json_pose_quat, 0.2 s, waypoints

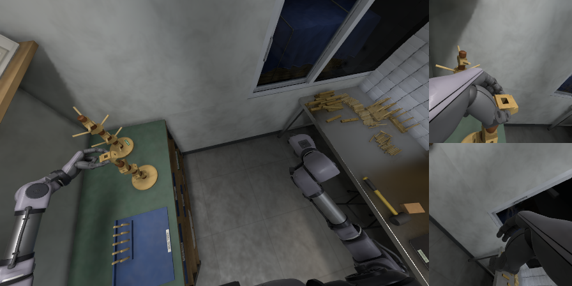R 418 -435 370, 19 -39 -90, 98 6 18, 43, tips 15 18 124, 23 76 125, 5 76 125, -11 40 66, -27 38 59. L 537 405 394, 17 -80 -58, -98 -21 0, 29, tips 16 -24 124, 22 -69 125, 5 -68 125, -12 -43 56, -28 -41 51. Base. Camera 221 -13 985, 43 -9 -90, -21 -98 0
{"right": {"position": [0.418, -0.435, 0.370], "rotation": [0.207, 0.680, 0.699, -0.076], "gripper": 0.043, "thumb": [0.015, 0.018, 0.124], "index": [0.023, 0.076, 0.125], "middle": [0.005, 0.076, 0.125], "ring": [-0.011, 0.040, 0.066], "little": [-0.027, 0.038, 0.059]}, "left": {"position": [0.537, 0.405, 0.394], "rotation": [0.287, 0.691, -0.560, 0.357], "gripper": 0.029, "thumb": [0.016, -0.024, 0.124], "index": [0.022, -0.069, 0.125], "middle": [0.005, -0.068, 0.125], "ring": [-0.012, -0.043, 0.056], "little": [-0.028, -0.041, 0.051]}, "base": [0.000, 0.000, 0.000]}

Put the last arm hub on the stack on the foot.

{"right": {"ring": [-0.011, 0.041, 0.065]}, "left": {"position": [0.537, 0.406, 0.380], "gripper": 0.014, "thumb": [0.018, -0.041, 0.120], "index": [0.022, -0.061, 0.123], "middle": [0.005, -0.059, 0.121], "little": [-0.028, -0.040, 0.051]}}
